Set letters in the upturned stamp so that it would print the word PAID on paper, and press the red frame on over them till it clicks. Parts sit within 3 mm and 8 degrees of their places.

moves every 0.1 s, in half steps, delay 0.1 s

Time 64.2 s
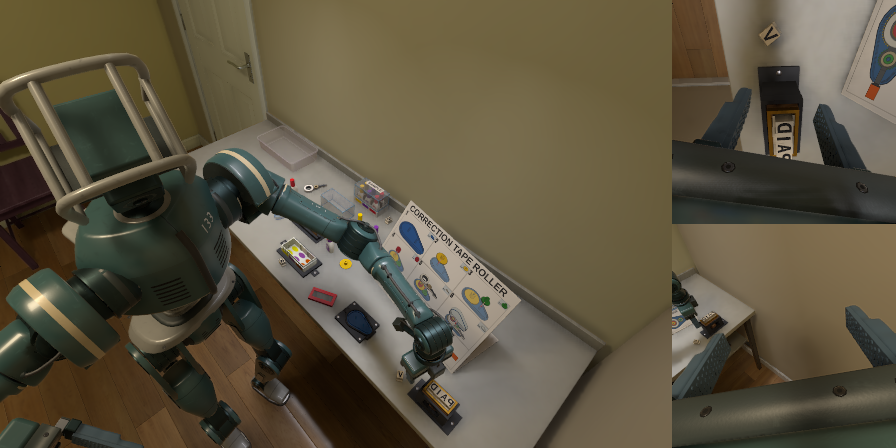C548 R444619255590540484492478403110e341649254 L553729335508600504589490545060e514678398

L469508536509536492500
L469510536510536493500
L470512538510536493500
L470512538508536494500
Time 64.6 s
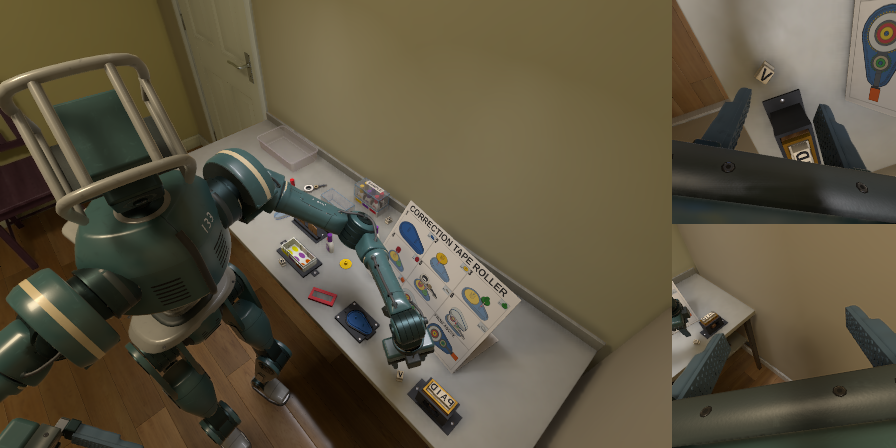C548 R444619255590540484492479403110e341649254 L546731343517598508597482518060e514681409

L470512538509536496500
L470512538511536495500
L470514538511536495500
L470512538509536496500
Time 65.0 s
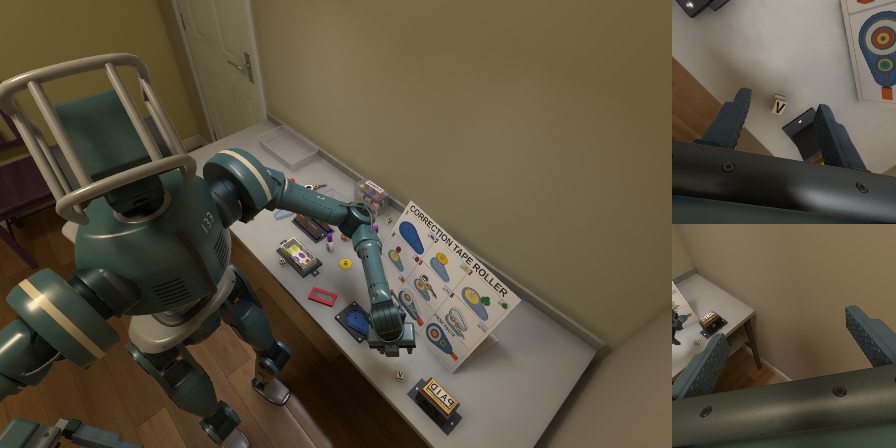C548 R444619255590540484492479403110e341649254 L539734352524597509597477489060e514682419

L471512539509536496500
L471512539511534498500e501488540
L471512539511534498500
L471510539511536498500
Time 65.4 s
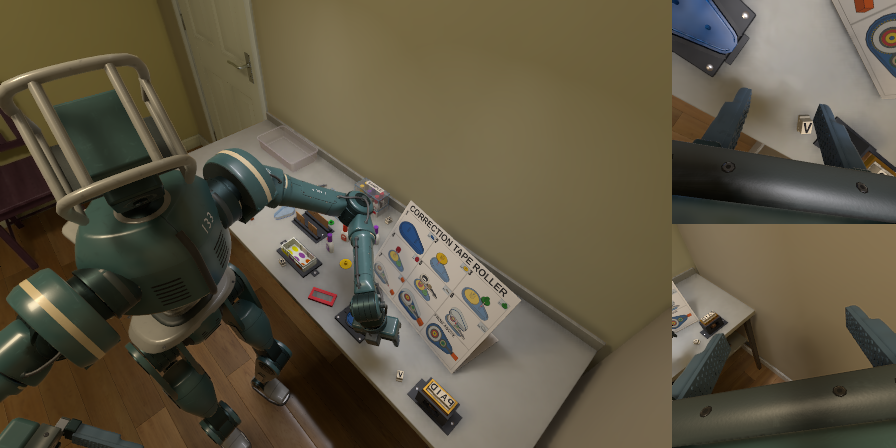C548 R444619255590540484492478403110e341649254 L533736360529595509589476462060e513681429

L469512540511536498500
L471512539511536498500
L470512538510536500500
L470510538510536500500
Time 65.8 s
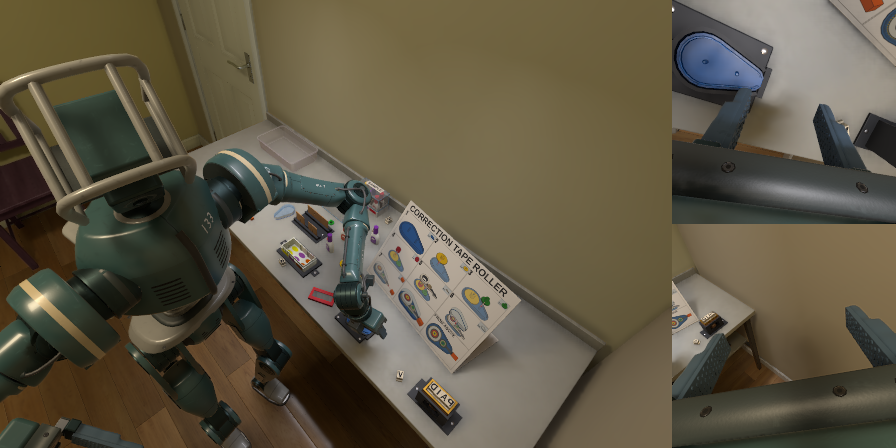C548 R444619255590540484492478403110e341649254 L526739369534594508574479437060e512679438

L469510540509536499500
L469510540509536499500
L468510539510536500500
L470508538510536500500
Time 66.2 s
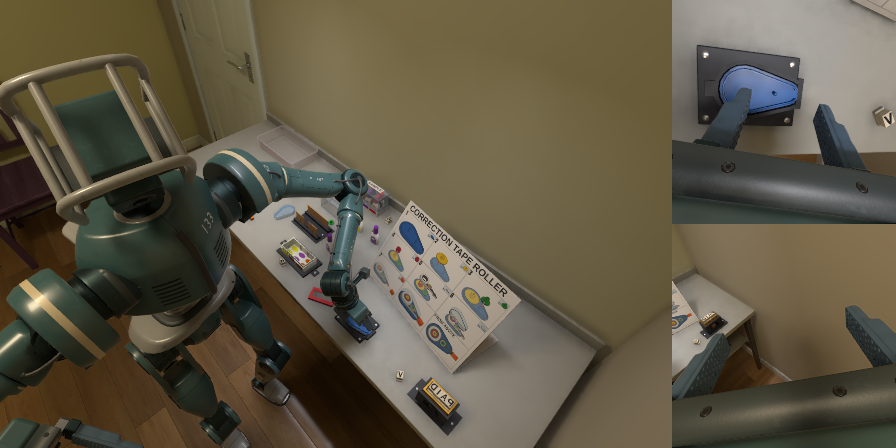C548 R444619255590540484492478403110e341649254 L519741377536593505554484417060e510676446

L468506539508536502500
L467506540508536502500
L466506538508536502500
L466506535509536503500
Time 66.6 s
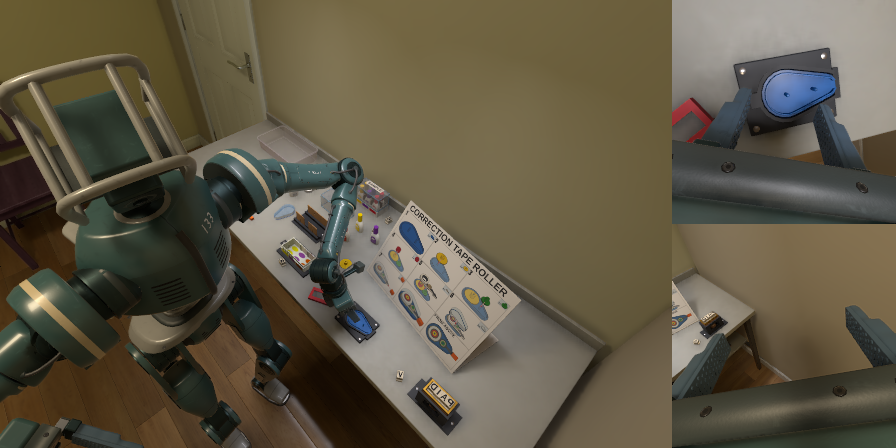C548 R444619255590540484492478403110e341649254 L513742385537593502532489406060e507672455

L466504535508536504500
L465502534507536503500
L460500534505536504500
L460500534505536504500
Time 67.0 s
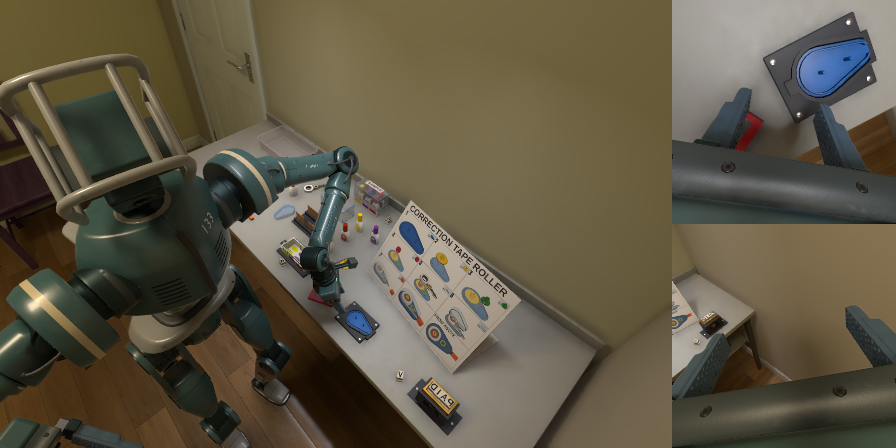C548 R444619255590540484492478403110e341649254 L504743393534594497501496400060e503667463

L461502532506538505500
L462502529506538505500
L465502527503532505500
L470506523502526503500
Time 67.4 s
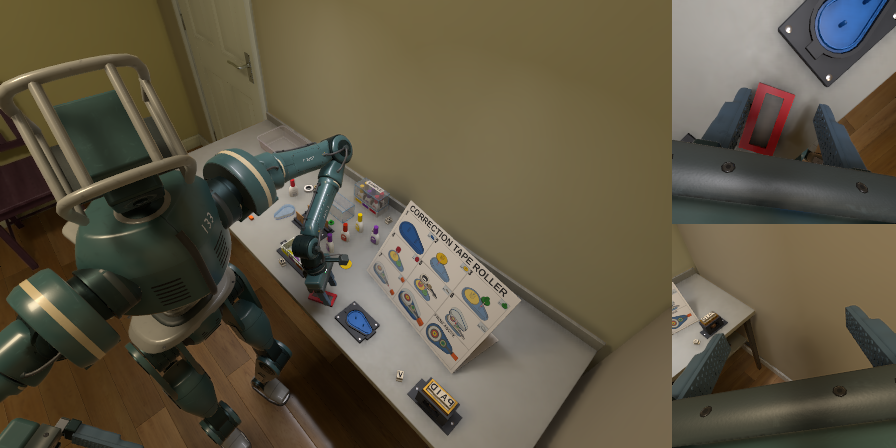C548 R444619255590540484492479403110e341649254 L497744399530595492476500403060e499661470

L475512517501516502500
L482514512
L490510507
hold
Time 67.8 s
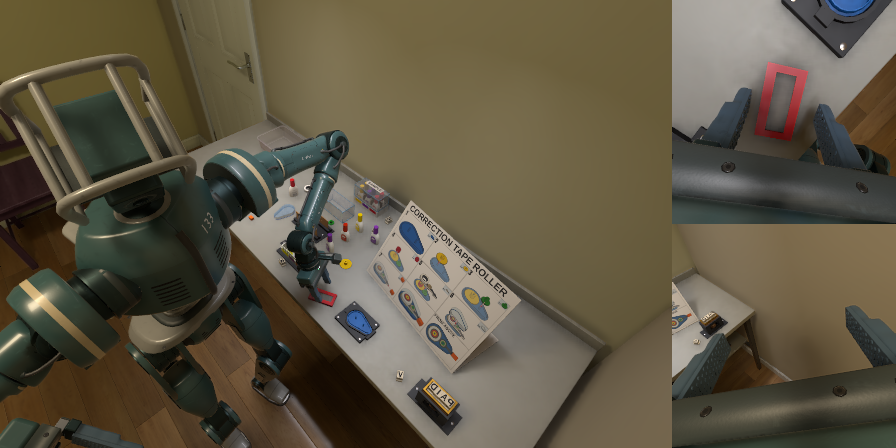C548 R444619255590540484492479403110e341649254 L491746403528596490464500407060e497659473

hold
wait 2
L501514502500502500500
L501528502
L500532500
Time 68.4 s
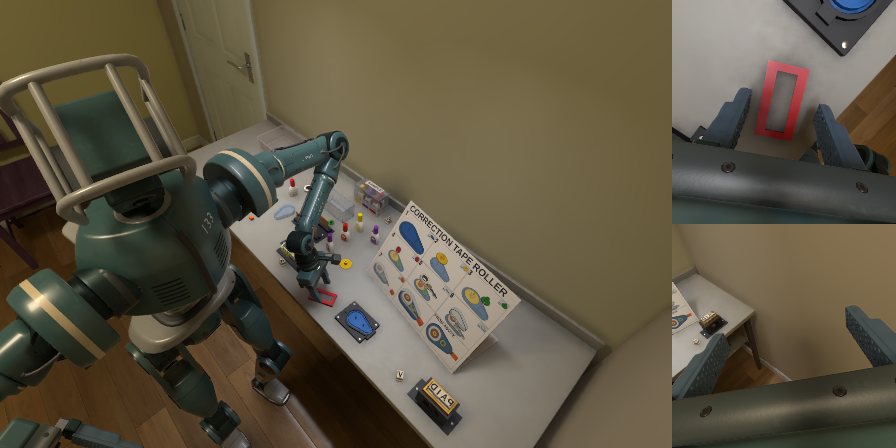C548 R444619255590540484492478403110e341649254 L491747404528596489464500407060e497660472

L500528500
L500522500
L500516500
L500508500
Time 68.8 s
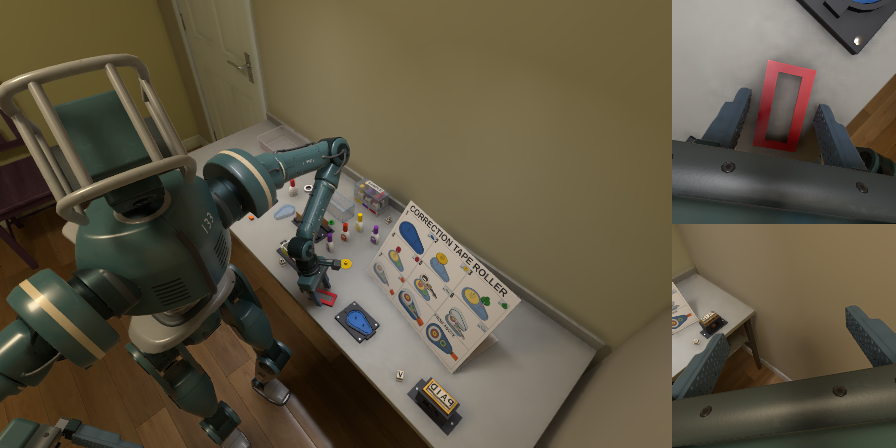C548 R444619255590540484492478403110e341649254 L491753404528596489463500407060e497663471

hold
hold
L500500500501500502473
hold
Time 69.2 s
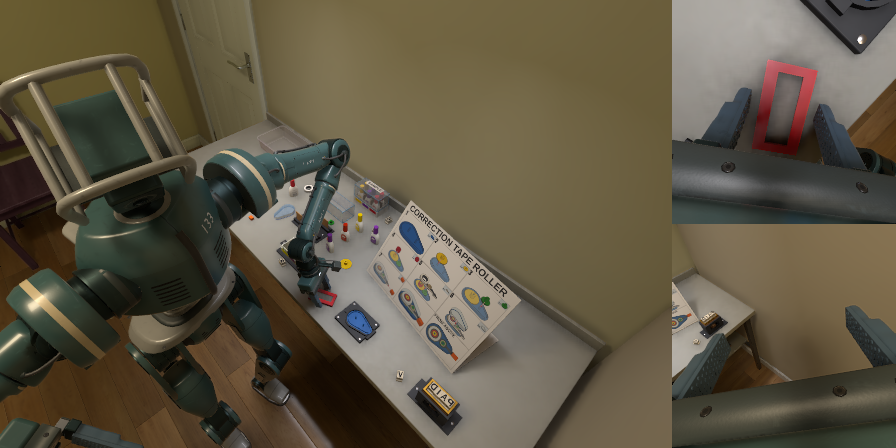C548 R444619255590540484492478403110e341649254 L491755404527596489463500407060e498664470

L500500500
hold
hold
hold
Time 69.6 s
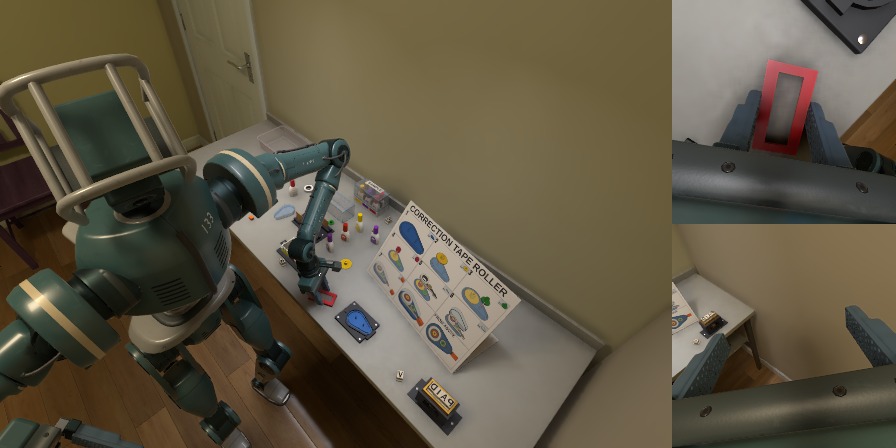C548 R444619255590540484492478403110e341649254 L491755404527596490463500407042e498664470

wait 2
L505484497499500498500
L513468487
L530458470494506495500
L547454451492512491500
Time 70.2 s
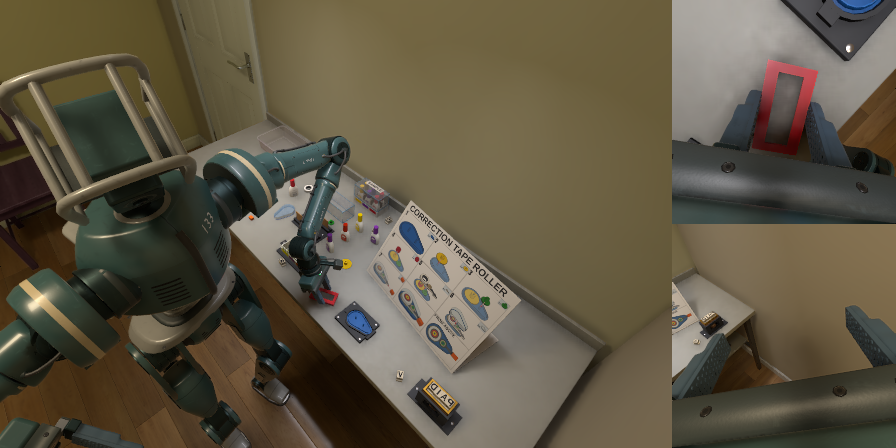C548 R444619255590540484492478403110e341649254 L493750401528595489463500407042e498662471

L560458439492512488500
L570464428492514488500e525504473
L572470424493514490500e530508465
L571472423493514490500e529512461
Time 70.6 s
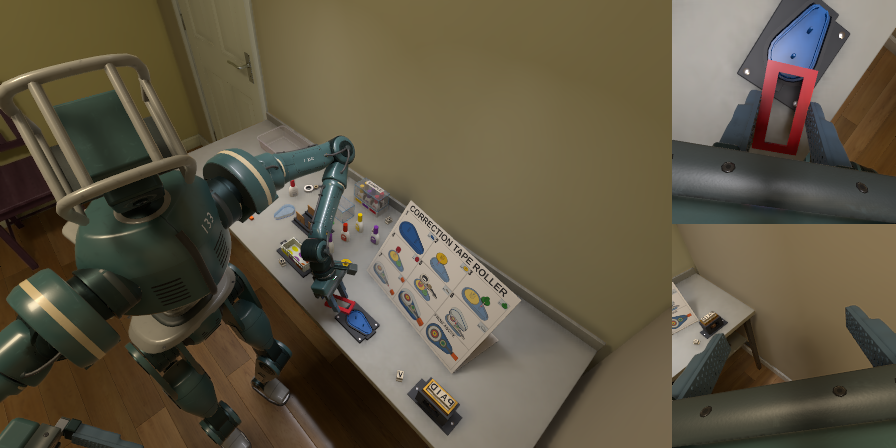C548 R444619255590540484492478403110e341649254 L507741388534592480453498412042e501661468

L571476423497514492500e531514457
L572478424498516494500e532510451
L572480424499514496500
L570482425502514499500
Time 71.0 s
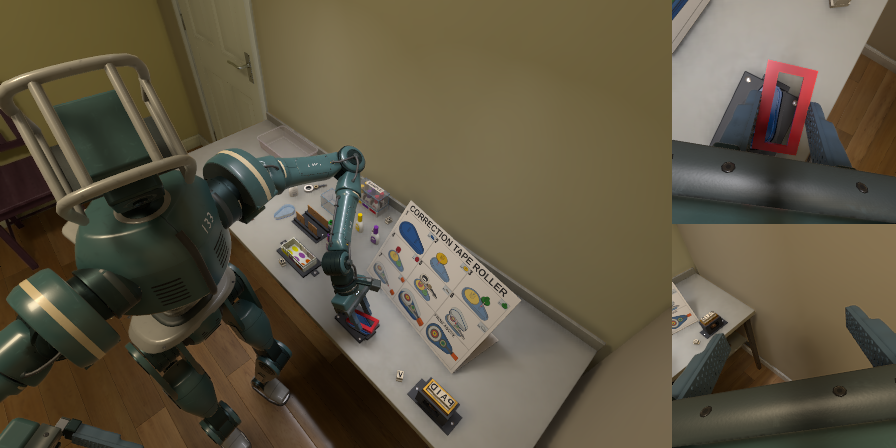C548 R444619255590540484492478403110e341649254 L522736371536590474444499417042e508664458

L570480425503514501500
L570478425504514502500
L568476426505514504500
L568476429506514505500
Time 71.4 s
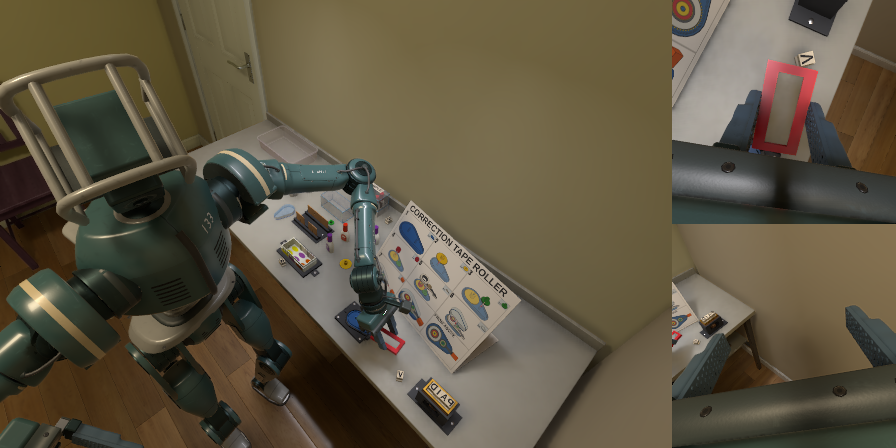C548 R444619255590540484492478403110e341649254 L538731355532591473435500424042e515665444

L568476429507514507500
L568478426510512508500
L566482423508512509500
L563490423508510509500
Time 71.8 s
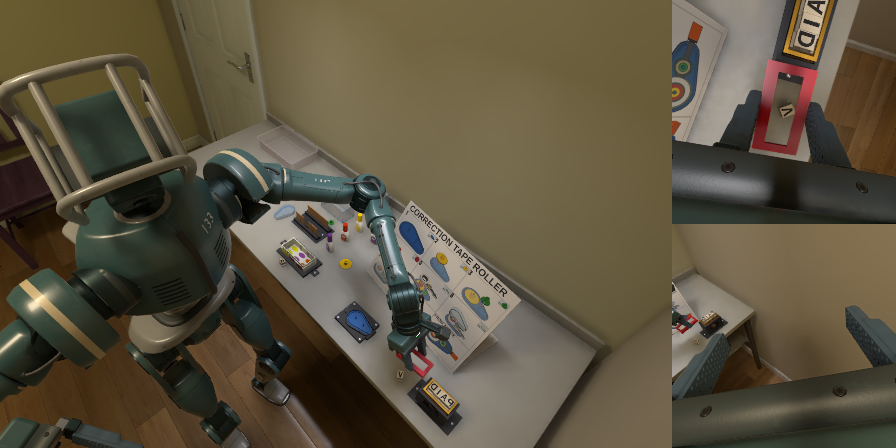C548 R444619255590540484492478403110e341649254 L553727338523594476428500431042e520664426

L555500431
L543508442
L531514460
L519518478
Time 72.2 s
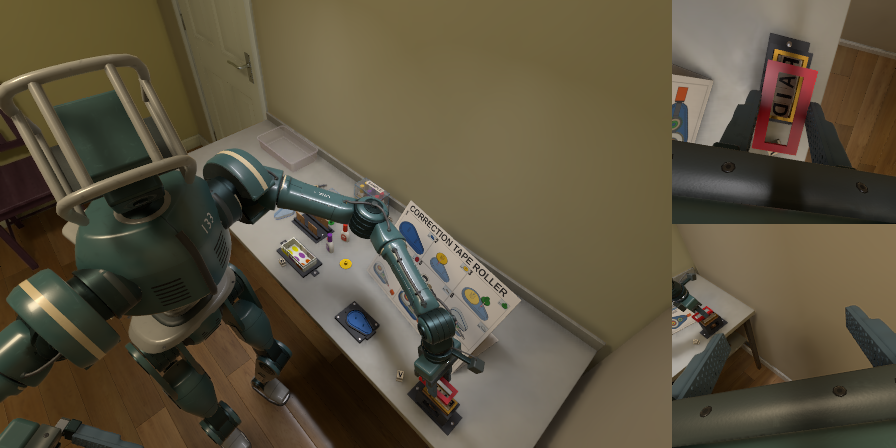C548 R444619255590540484492478403110e341649254 L563727324519596478425499433042e520664405

L509514492
hold
hold
hold
L500508500
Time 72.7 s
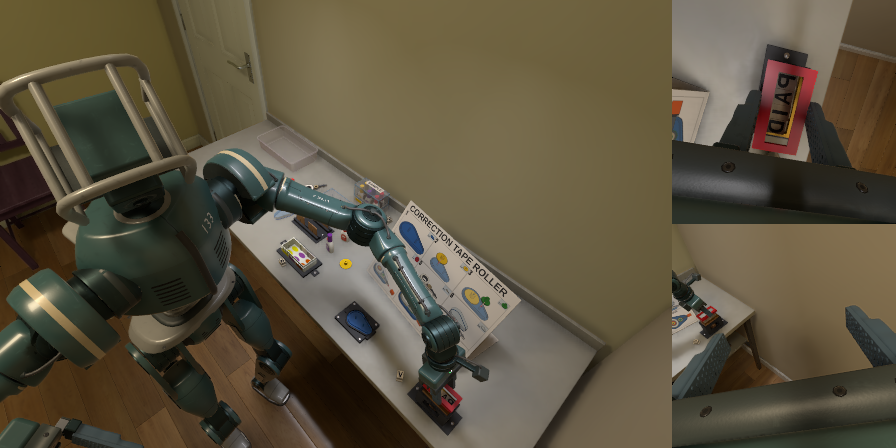C548 R444619255590540484492478403110e341649254 L565729322520596478426500433042e519665399

L502514499500502500500
L502516499
L502516499
L500512500
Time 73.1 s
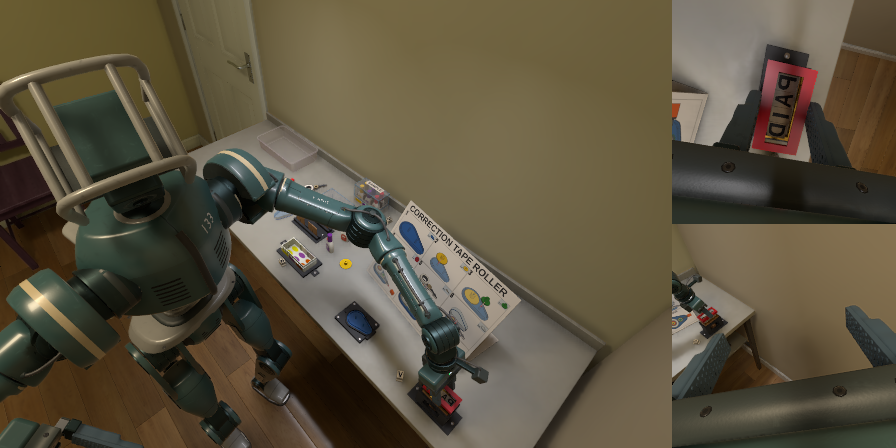C548 R444619255590540484492479403110e341649254 L565731322519596478425500434042e519666399

L500508500
L501506502
L500506500
hold
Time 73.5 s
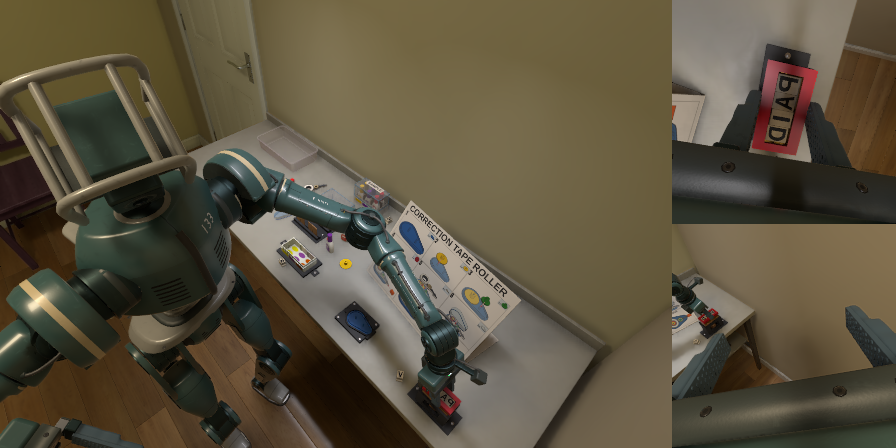C548 R444619255590540484492478403110e341649254 L565733322519596478425500434042e518667398

L500500500
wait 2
L500502500
L498504501
L497506499
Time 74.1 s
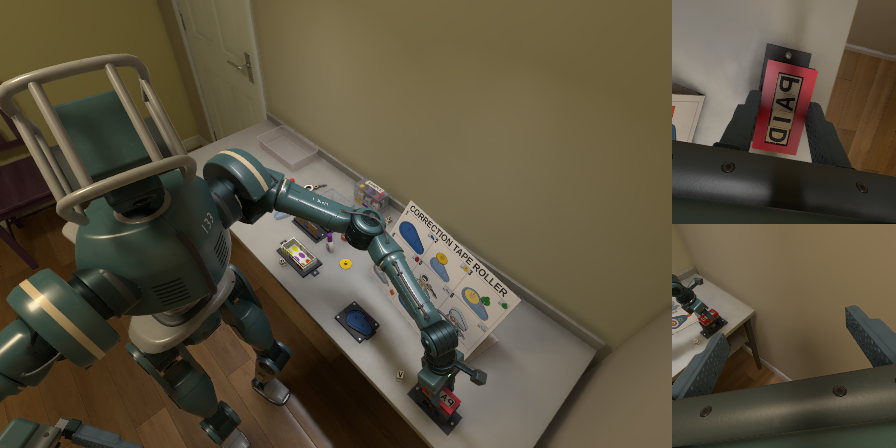C548 R444619255590540484492478403110e341649254 L565734322519596478425500434042e518668398

L500508500
L500510500
L500512500
L500512500
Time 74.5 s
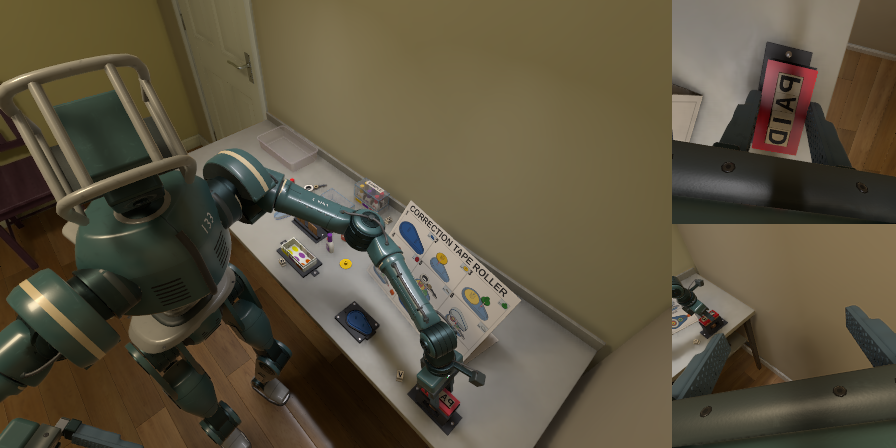C548 R444619255590540484492478403110e341649254 L565736322519596478425500434042e518668398

L500512500
L500514500
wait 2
L498518501
L498522501
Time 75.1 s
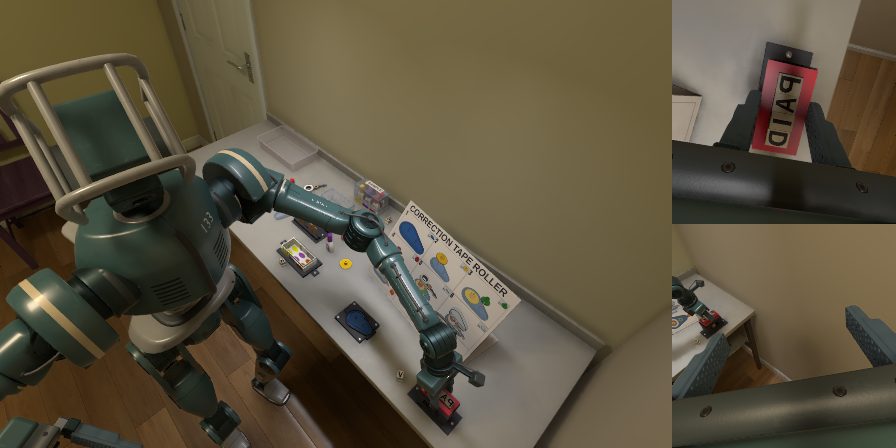C548 R444619255590540484492478403110e341649254 L565736322520596478425500434042e517669397

L498524501
L498526501
hold
L498528501
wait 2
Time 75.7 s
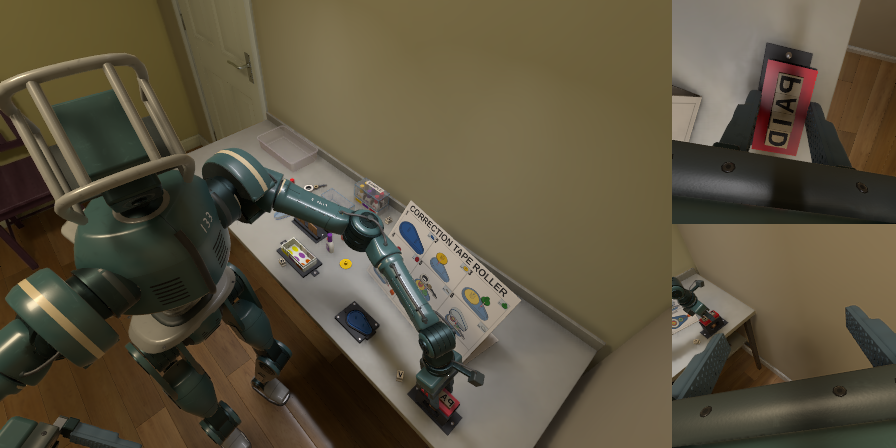C548 R444619255590539484492478403110e341649254 L565736322520595477425500434042e517669398

L498530501
L498532501
L498536501
L498538501
hold
L498538501
hold
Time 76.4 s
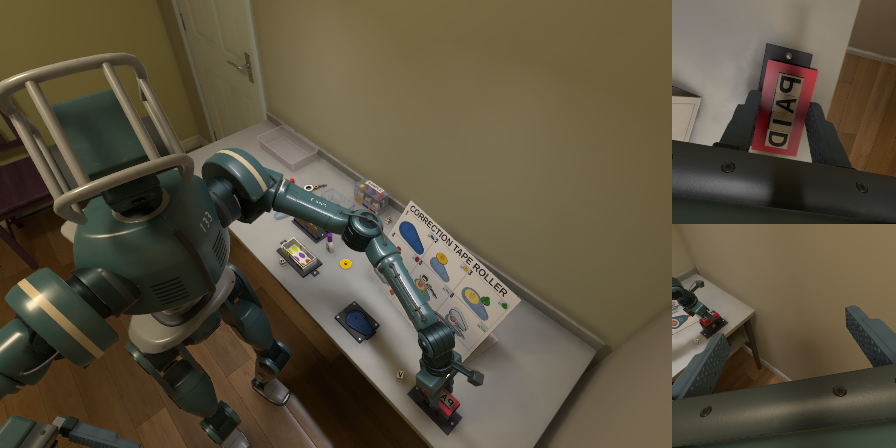C548 R443619255590539484492478403110e341649254 L565737322521595477425500433043e517669398

hold
L498540501
L498542501
L498542501
L498544501
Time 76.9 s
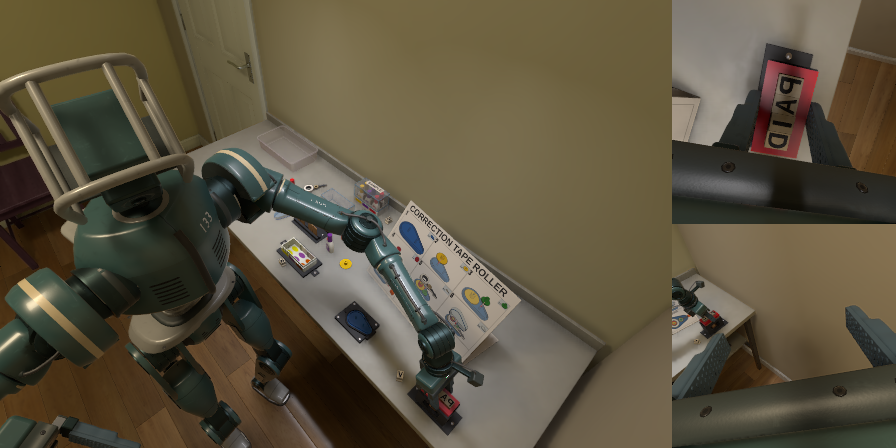C548 R443619255590539484492478403110e341649254 L565737322521595477425500433043e517670397

hold
L497540502
hold
hold
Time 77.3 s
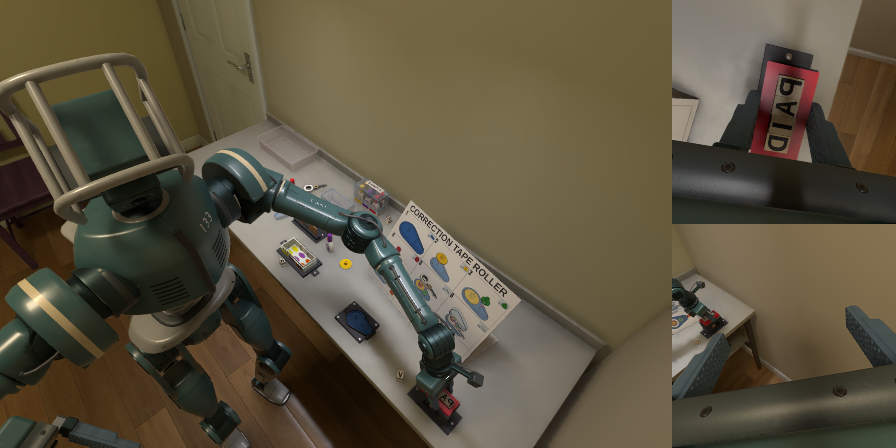C548 R443619255590539484492478403110e341649254 L566738322521595476425500433043e517670397

L498520501e499496491
L500504500
L500500500
hold
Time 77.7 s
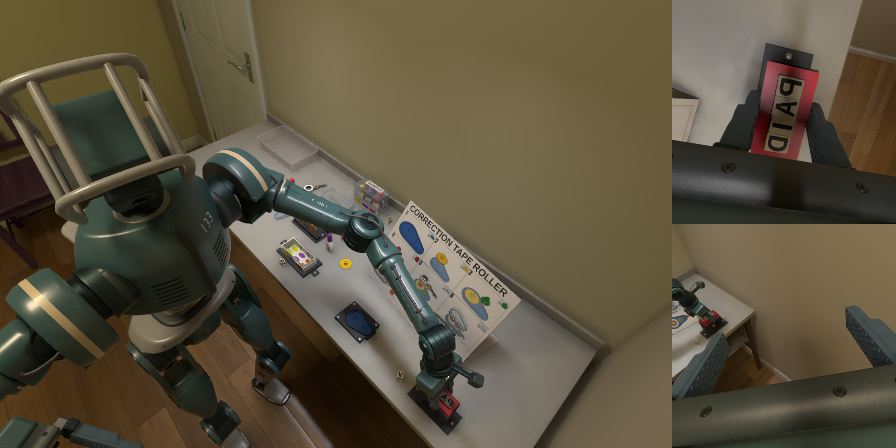C548 R444619255590540484492478403110e341649254 L566738322520595477425500434042e517669397

hold
L500502500500500500510
L500502500500500500508
hold
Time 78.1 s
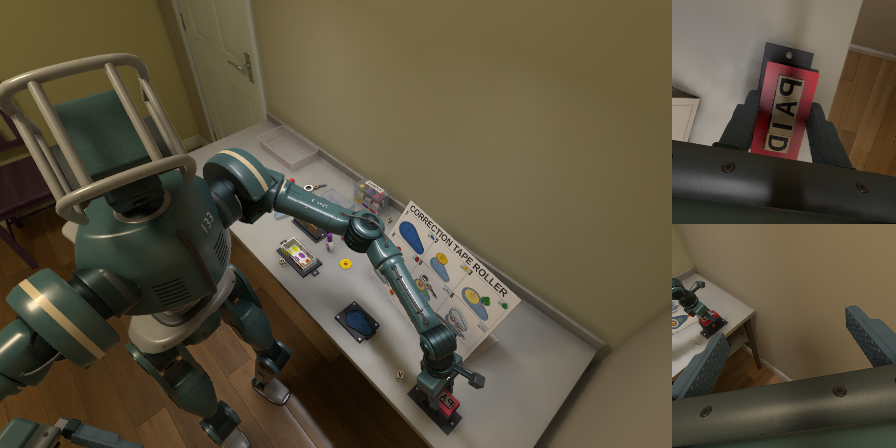C548 R444619255590540484492478403110e341649254 L565738322520596478425500434048e517669397

hold
L500500500
L501490497
L504478495
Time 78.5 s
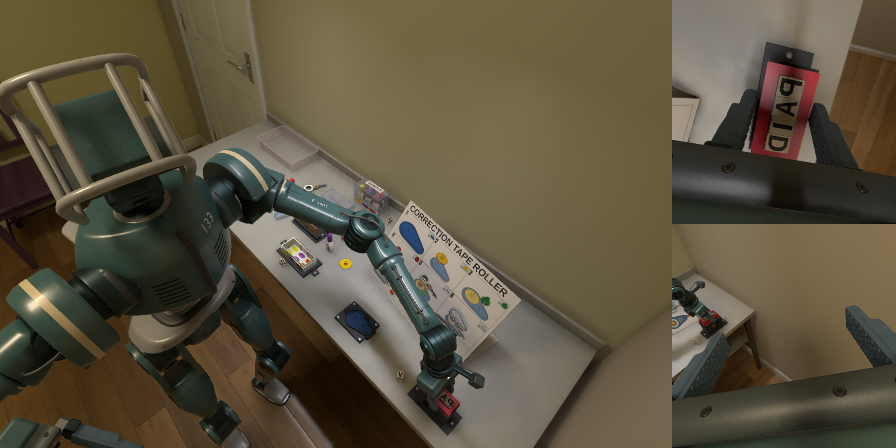C548 R444619255590540484492478403110e341649254 L565738322519596478425500434050e517669397

L504476495
L502482499
L500490500
hold
